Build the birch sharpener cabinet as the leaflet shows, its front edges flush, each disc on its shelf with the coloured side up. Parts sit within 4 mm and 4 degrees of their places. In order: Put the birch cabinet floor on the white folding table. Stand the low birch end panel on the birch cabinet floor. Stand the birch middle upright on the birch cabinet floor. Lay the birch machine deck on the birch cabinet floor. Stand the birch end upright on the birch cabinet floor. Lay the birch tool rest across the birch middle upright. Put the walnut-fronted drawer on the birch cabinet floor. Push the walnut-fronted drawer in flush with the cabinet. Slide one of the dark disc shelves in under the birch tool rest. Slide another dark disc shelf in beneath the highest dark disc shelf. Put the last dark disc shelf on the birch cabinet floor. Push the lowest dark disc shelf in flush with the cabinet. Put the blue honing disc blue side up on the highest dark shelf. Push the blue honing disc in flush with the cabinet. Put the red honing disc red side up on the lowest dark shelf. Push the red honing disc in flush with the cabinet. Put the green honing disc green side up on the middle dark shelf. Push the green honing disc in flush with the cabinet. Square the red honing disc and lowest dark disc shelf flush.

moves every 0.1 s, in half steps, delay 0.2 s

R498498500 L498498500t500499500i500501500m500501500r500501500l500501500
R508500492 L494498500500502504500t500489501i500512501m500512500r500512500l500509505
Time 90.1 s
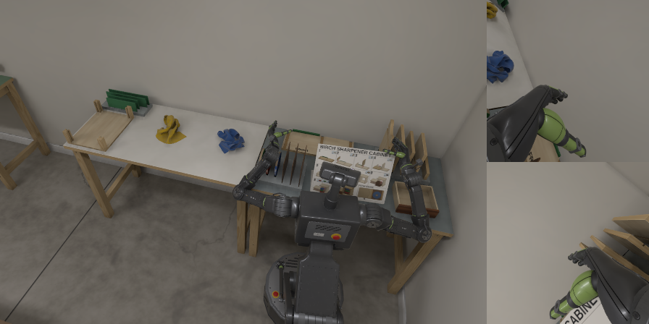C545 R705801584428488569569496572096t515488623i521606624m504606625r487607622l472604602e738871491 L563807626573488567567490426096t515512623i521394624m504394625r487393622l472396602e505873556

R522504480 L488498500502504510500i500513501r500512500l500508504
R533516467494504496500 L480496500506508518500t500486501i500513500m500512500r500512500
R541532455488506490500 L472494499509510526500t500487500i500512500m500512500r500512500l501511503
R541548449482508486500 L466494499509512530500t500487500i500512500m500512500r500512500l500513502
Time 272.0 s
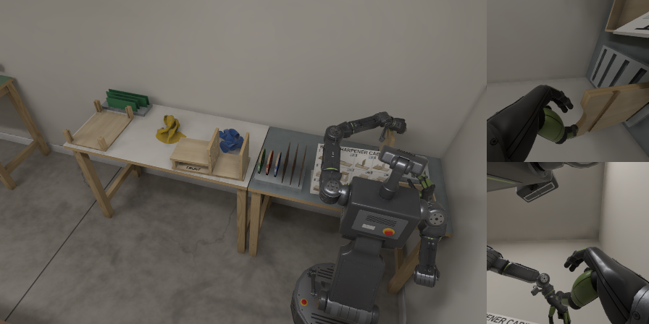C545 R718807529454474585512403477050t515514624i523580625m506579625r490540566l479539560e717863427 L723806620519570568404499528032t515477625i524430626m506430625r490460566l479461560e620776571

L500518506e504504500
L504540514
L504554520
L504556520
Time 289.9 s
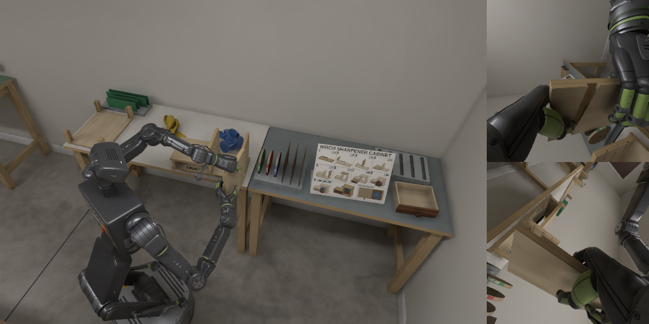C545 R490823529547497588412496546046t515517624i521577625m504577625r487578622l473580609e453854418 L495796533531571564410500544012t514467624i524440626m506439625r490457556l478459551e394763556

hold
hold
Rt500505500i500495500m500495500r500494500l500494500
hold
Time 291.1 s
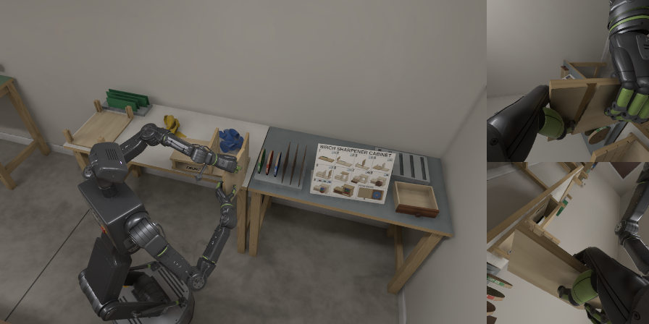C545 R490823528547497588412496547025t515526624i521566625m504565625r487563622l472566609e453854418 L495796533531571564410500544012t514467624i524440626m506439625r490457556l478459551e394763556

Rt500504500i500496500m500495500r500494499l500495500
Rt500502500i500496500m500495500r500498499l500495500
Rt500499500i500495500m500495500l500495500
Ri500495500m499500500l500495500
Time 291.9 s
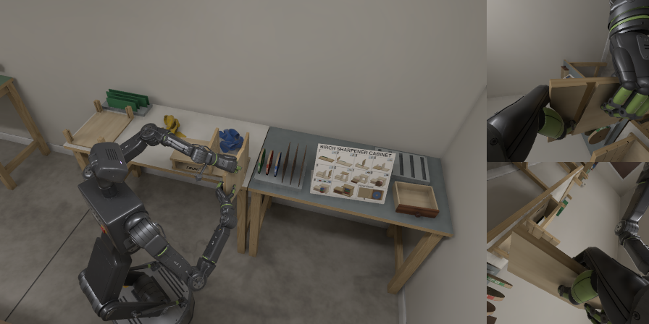C545 R490823528547497588412496547017t515525625i521556626m504559626r487558621l472556610e453854418 L495796533531571564410500544012t515467624i524440626m506439625r490457556l478459551e394763556

Rt503531489i499488494m500492496r501497499
Rt504538483i499481491m501490495r501495498l500497499
Rt504536484
Ri497481491
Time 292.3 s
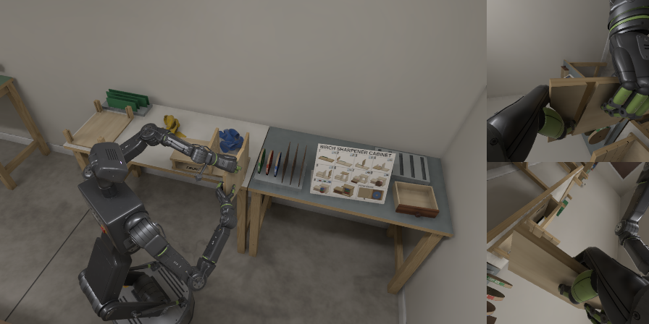C545 R490823528547497588412496547013t516529624i521556625m504557625r488558621l472556609e453854418 L495796533531571564410500544012t515467624i524440626m506439625r490457556l478459551e394763556

hold
Rt503537483l500497499
hold
R496498500498500496500i491481491 L492494500498500496500
R498498500496500488500 L486494504496500490500
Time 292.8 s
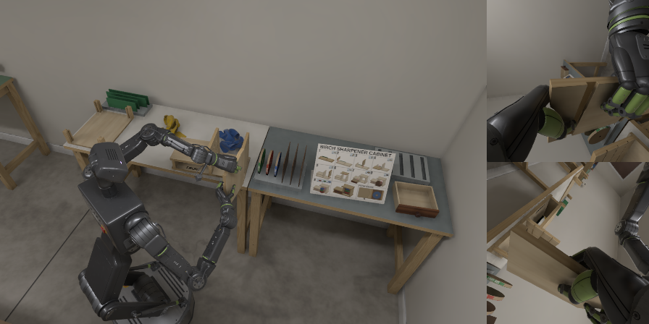C545 R490823528547497588412496547012t516528624i529554625m505556625r488557621l473556609e453854418 L495796533531571564410500544012t515467624i524440626m506439625r490457556l478459551e394763556

R500498498492500482500 L478494508492500482500
R500496498488500476500t505536484i499480491l502497499 L472496513485500474500
R500496498483502470500 L468500517483502470500
R502496498483502468500 L466502517483502468500
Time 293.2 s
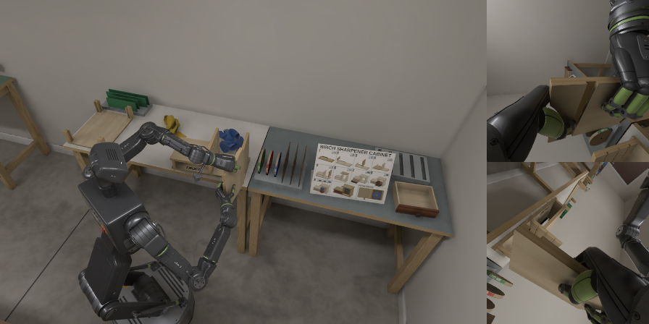C545 R490823528546497589412505546012t515529624i519556625m505557625r488557621l472556609e454852417 L493796534536570561411508544012t515467624i524440626m506439625r490457556l478459551e391764560

R502496498483502470500 L468504515483502468500t501473489
R502496496483502468500 L470504513483500466500
R502496496483502468500 L470506513483500466500e469558545
R504496496483502468500 L470508513483502468500e469568541
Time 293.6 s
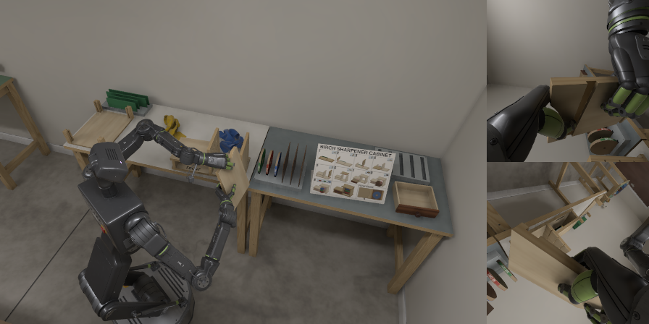C545 R491823528546497589416531545012t517529624i524556625m505557625r488557621l473556609e460846414 L488798537553567552416534543012t515467624i524440626m506439625r490457556l478459551e383771573

R502494496483502468500t503536484i495479490l500498500 L472510515483502468500e471578535
R502494498483502468500 L472514515483502466500e471582529
R502494498483502470500 L474514515483502468500
R502492496485502472500 L476514512485500470500
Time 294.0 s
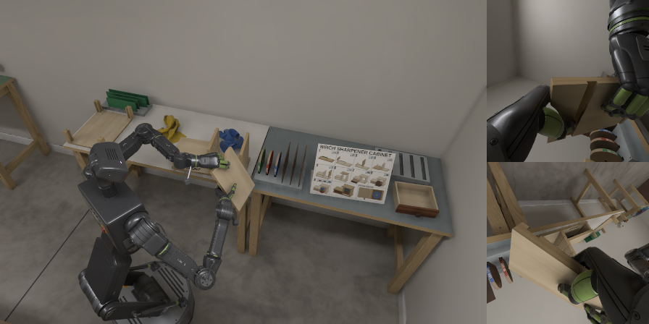C545 R492823527546497589427556540012t517529624i524556625m505557625r488557621l473555609e464841413 L484800539569558543428558537012t515467624i524440626m506439625r490457556l478459551e377786582

R502492496490502478500 L482510508490500478500
Ri498479490m500491496l501497499
hold
hold
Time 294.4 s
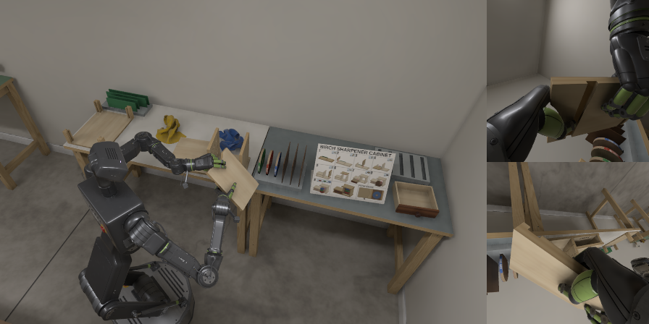C545 R493822527546497589441574533012t516530624i522556625m505557625r488557621l473555609e467836413 L480803541581547536442576530012t515467624i524440626m506439625r490457556l478459551e371803586

hold
R500494500498500494500 L492504506498500492500t500486496i499509497m500507497
R500492500494500486500 L488510508494500484500t500501500i500501500m500501500
R500492500492502480500 L486514508490500480500t500502500i500498500m500498500e484556496
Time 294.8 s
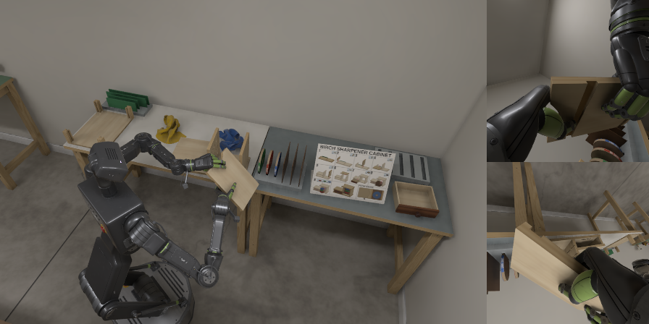C545 R493822527546497589442574533012t516530624i520557625m505557625r488557621l472555609e467836413 L480803541581547535443576530012t515467624i524440626m506439625r490457556l478459551e370803586

R500490498492502478500 L484516508490500478500t500504500i499496500m500496500e480562494
R500488498489502474500 L478520508490500476500t500509499i500489499m500490499r500501502l500501501e476568490
R498486498487502472500 L472518509488500476500t500517500i500483499m500481499r500503503l501503503e470564491
R498488500487502472500 L460514511490502480500i499482499m500480499r500502506l501502505
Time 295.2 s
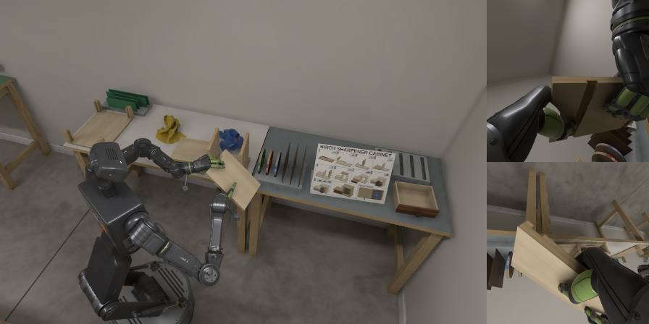C545 R493822527546498589453584527012t516530624i520557625m505557625r488556621l473554609e469835413 L478806543587537532454585525018t515469625i524437626m506436626r490457556l478459551e367815585

R498488500487500472500 L448510515494502486500t500509500i499491500m500491500r500501504
R498490500487500472500 L436510519498500492500i500499500m500501500l500500502
R498490498487502472500t502534485l499500500 L430510521r500500502l500500502
R496490498487502472500 L428512521502500504500r500500502e430490523
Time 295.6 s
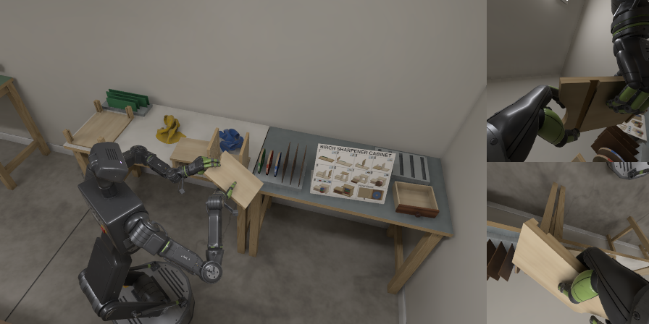C545 R494821526546497589472594518012t517531624i519558626m505557625r488556621l473553609e471832415 L470809545592527529467593518053t515485624i523418625m506416625r490460561l479461555e357826585

R496490500489502474500 L430512519504500510500r500500502e432476525
R496490500492500480500 L438510515506498512500r500500502l501500502e440474521
R498492500494500486500 L450508513506498512500r500500502
L470502507504500508500r500500502
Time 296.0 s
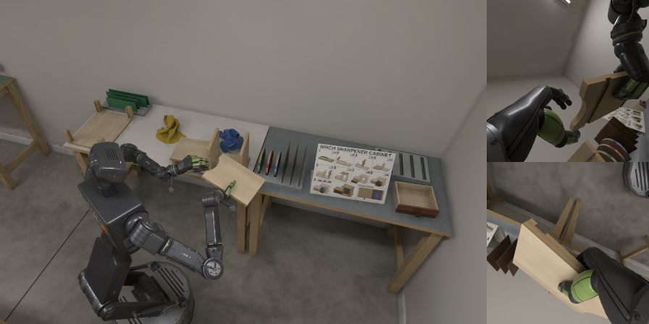C545 R494820526547497588492599508012t517531624i519558626m505557625r488556620l472553609e473830418 L455812550591528530465592519051t515486624i524420625m506420625r490459563l478461557e342825589

Ll500500501
Rt501534485i500477489r500498500l500499500 L498498500
hold
hold
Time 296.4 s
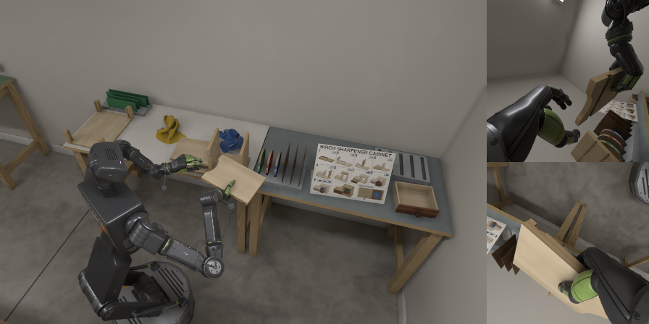C545 R494820526546497589498600504012t517531624i519558626m505557625r488555620l472553609e474830418 L448814552589533531460589522051t515486624i524420625m506420625r490459565l479461559e335822591

hold
R494492522t500534485r500496499l500498499 L484504516498496498500
R493488546502498500500 L471512535494492494500
R491482574502496500500 L457520557488486490500
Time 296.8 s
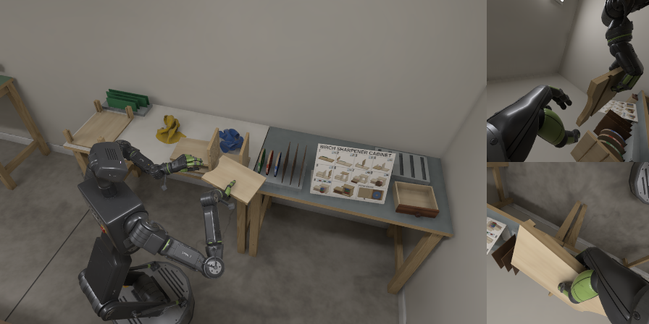C545 R494820526547497588498600504012t517530624i522557626m505557625r488556621l472554609e474830421 L448814552589533531460589522051t515486624i524420625m506420625r490459566l479461559e333822591

R490478594502494500500 L447524571484480488500e436512491
R488476604502490500500 L441526575482476484500e440510489
R486476604500490502500 L443524573480474482500e448512487
R484476602500488502500r501495498l501499500 L445524571480476484500e452506487
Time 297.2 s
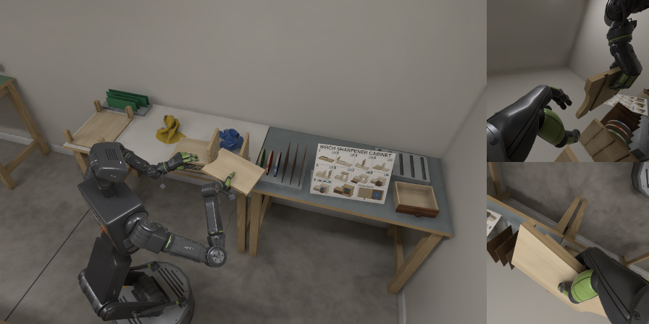C545 R493817541544497590497600505012t517530624i522557626m505557625r487556621l472553609e475831435 L440818564588530538464593511051t515486624i524420625m506420625r490459566l479461559e323825590

R484474600502484502500 L447524569482478486500e456500489
R484478602502484504500 L457518555488484490500e466496493
R484480604500484504500 L471512539494490494500e476494496
R484484602500484502500 L484504520498494498500
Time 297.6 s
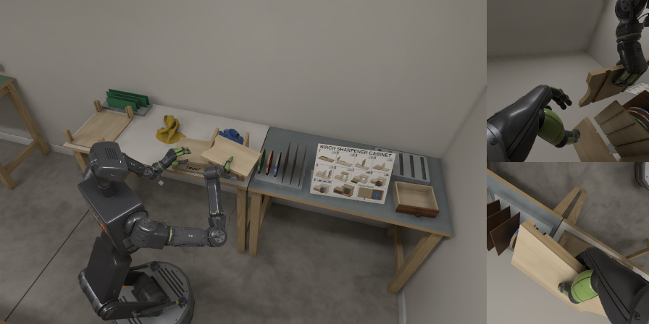C545 R490813565535498594496600504012t517530624i522557626m505557625r488555621l472553609e474827457 L428824581583526548475596491051t515486624i524420625m506420625r490459566l479461559e312826587

R482488602502484502500e478454580
R482492600502488504500e471452577
R484494592502492502500e463454577
R487496574502494500500
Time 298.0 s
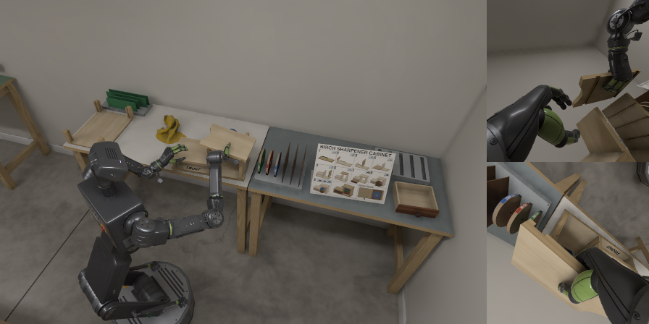C545 R486810589524500597493600502012t517530624i522557626m505557625r488555621l472553609e470818476 L424826587582526552478597487051t515486624i524420625m506421625r490459566l479461559e308825586

R491498550
R496498522 L500498494
Rt499534485m500491496l501498499
R502494492502500502500
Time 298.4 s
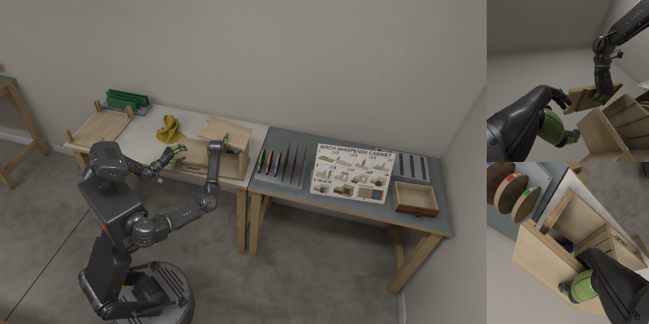C545 R483810606520500598493600501012t517530624i522557626m505557625r488555621l472553609e462810489 L424826587581526552478597487051t515486624i524420625m506421625r490459566l479461559e308825586

hold
hold
hold
hold
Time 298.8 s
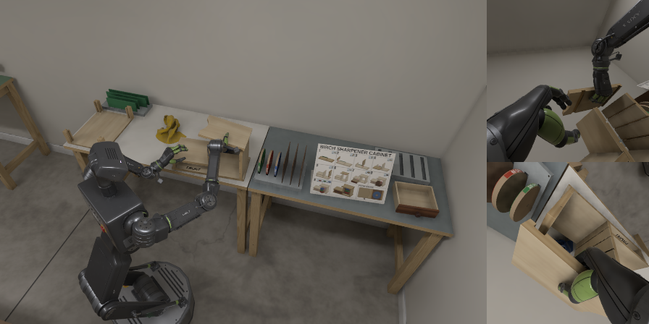C545 R483810607520500598492600502012t517530624i522557626m504557625r488555621l473553609e462810490 L424826586582526552478597487051t515486624i524420625m506421625r490459566l479461559e308825586

R500492494
R502492494 L502498494
hold
hold
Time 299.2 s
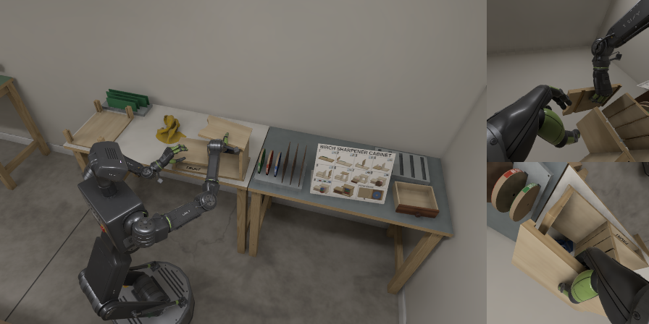C545 R483810607520500598492600502012t517530624i522557626m504557625r488555621l473553609e462810490 L424826587581526552478597487051t515486624i524420625m506420625r490459566l479461559e309825586

L500496496
hold
R500498494502498502500t498534485i498477489l501499500
R504504490502498506500
R506510490502498508500
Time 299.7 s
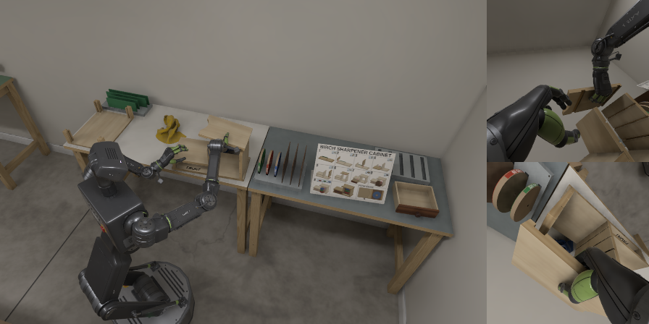C545 R483810607519500598492600502012t517530624i522557626m504557625r488555621l473553609e462810490 L424826586581526552478597487051t515486624i524420625m506420625r490459566l479461559e309825586

R502514492
R498510496500498502500
R492502498
R488496498
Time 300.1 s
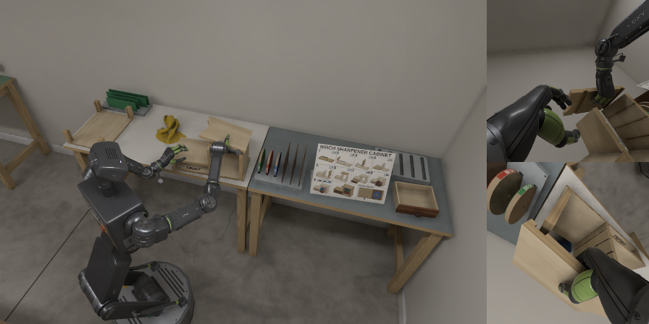C545 R484814606518501598487599501012t516530624i520558625m504557625r488555621l473553609e462812489 L425826586582526552478597487051t515486624i524420625m506420625r490459566l479461559e309825586

R488500496502500496500
R490506496500500490500
R494510496498498484500 L500498496
R498514494498498482500
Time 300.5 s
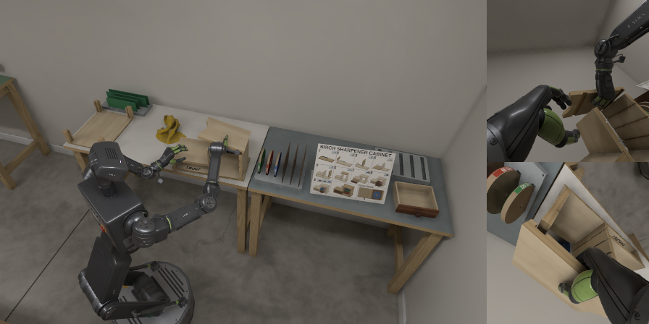C545 R482815606518501598489599501012t516530624i520557625m504557625r488555621l473553609e462812489 L424826586582526552478597487051t515486624i524420625m506420625r490459566l479461559e309825586

R502516494500498482500
R504512494500498484500
R502508494500500488500t498534485l500499500
R500502496500500492500
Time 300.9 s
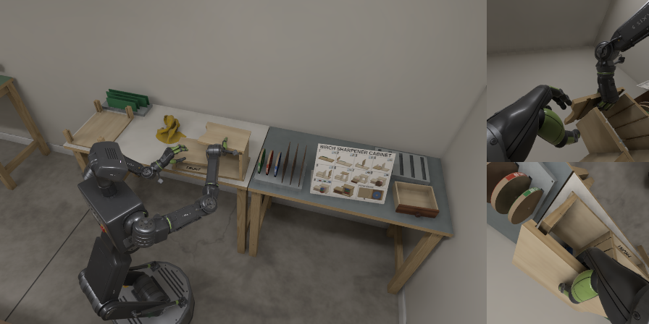C545 R482819606516501599503600498012t516530624i520557625m504557625r488555621l473553609e462814488 L424826586582526552478597487051t515486624i524420625m506420625r490459566l479461559e309825586

R496500496
R492496496
R492496496502500498500
R494498498
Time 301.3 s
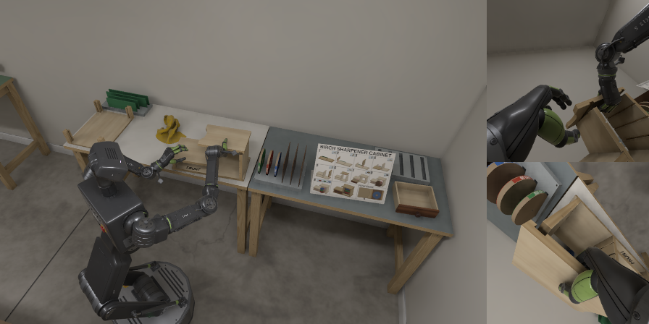C545 R482821606516502599508600497012t515530624i519557625m504557625r488555621l472553610e462815488 L424826586582526552478597487051t515486624i524420625m506421625r490459566l479461559e309825586

R496500496504500500500
R498504494508500498500
R502506494510500498500
R502508494510500498500
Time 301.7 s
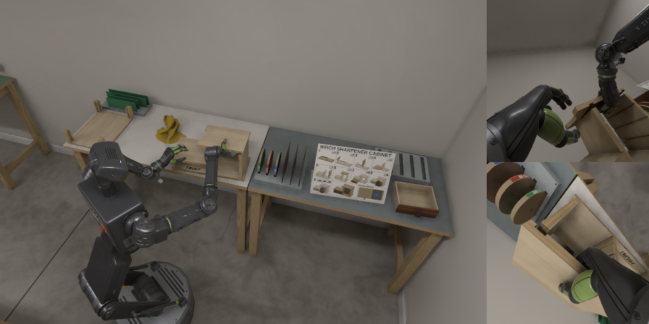C545 R481822606516499599510600499012t515530624i519557625m504557625r488555621l472553610e462817487 L424826586582526552478597487051t515486624i524420625m506420625r490459566l479461559e309825586

R500508494510500498500
R498504496e502506492
R498500496504498500500l499499499e504498498
hold
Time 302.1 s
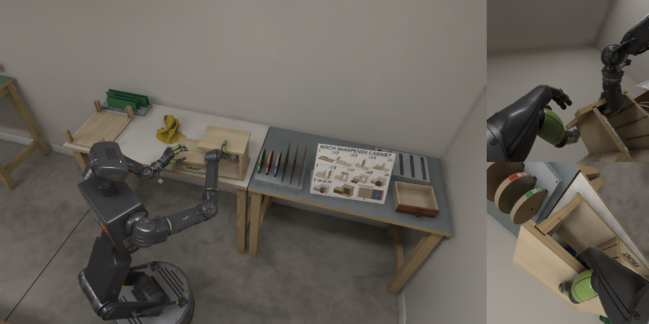C545 R482824606516494598511599505012t515530624i519557625m504557625r488555621l472553610e463820485 L424826586582526552478597487051t515486624i524420625m506420625r490459566l479461559e309825586

hold
R498496500
R500496502
hold
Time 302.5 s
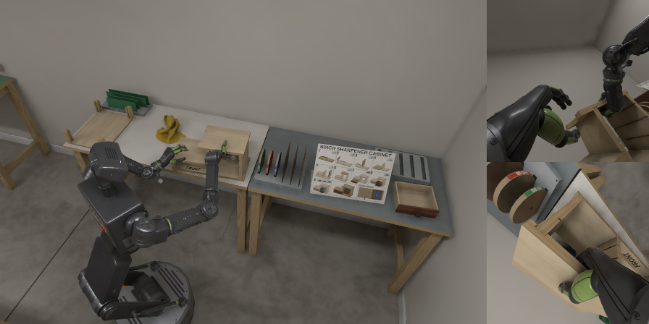C545 R482825606516493599511599505012t515530624i519557625m504557625r488555621l471553609e463819485 L424826586582526552478597487051t515486624i524420625m506421625r490459566l479461559e309825586

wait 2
R498496498500500500500t499518494i500488495m500496498r500497499
Rt500501500i500499500m500499500r500499500l501500500
Rt500498500i500502500m500502500r500502500l500502500
Rt500496500i500504500m500504500r500505500l499504500
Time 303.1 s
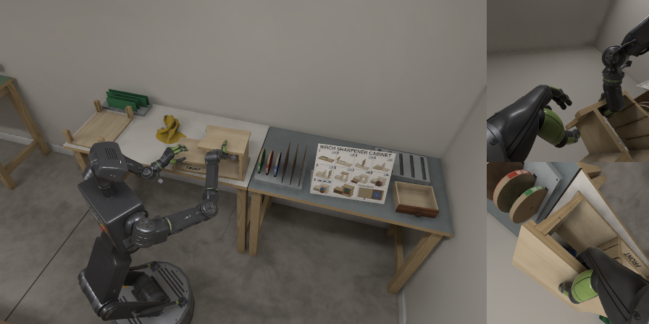C545 R482825606516493599511599505012t515530624i519557625m504557625r488555621l471553609e463819485 L424826586581526552478597487051t515486624i524420625m506421625r490459566l479461559e309825586

Rt499492500i500511500m500512500r500514500l499514500
R500498496t499488500i501516499m500513499r500518500l500521500
Rt500493500m500513500r500513500l500515501
Ri501506500m500507500l502510500
